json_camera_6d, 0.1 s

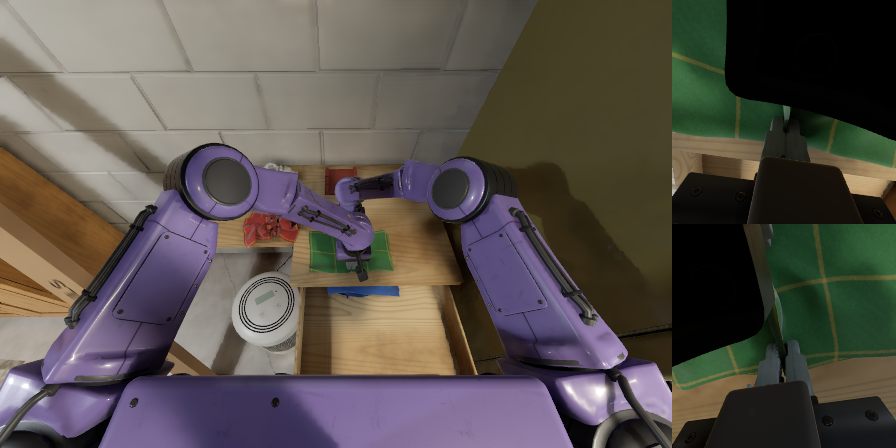R 43 39 788, 0 63 78, -100 0 -1, 9. L 49 129 721, 0 54 84, 100 -1 1, 5. Base. Head 0 54. Camera 1529, 0 -58 -81
{"right": {"position": [0.043, 0.039, 0.788], "rotation": [0.005, 0.779, -0.627, -1.000, 0.002, -0.006], "gripper": 0.009}, "left": {"position": [0.049, 0.129, 0.721], "rotation": [-0.009, -0.841, 0.541, 1.000, -0.006, 0.007], "gripper": 0.005}, "base": [0.000, 0.000, 0.000], "head": [-0.001, 0.949]}

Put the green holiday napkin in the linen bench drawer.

{"right": {"position": [0.043, 0.030, 0.775], "rotation": [0.023, 0.779, -0.626, -1.000, 0.016, -0.016], "gripper": 0.005}, "left": {"position": [0.049, 0.121, 0.708], "rotation": [-0.024, -0.840, 0.542, 1.000, -0.018, 0.015], "gripper": 0.002}, "base": [0.000, 0.000, 0.001], "head": [-0.001, 0.946]}
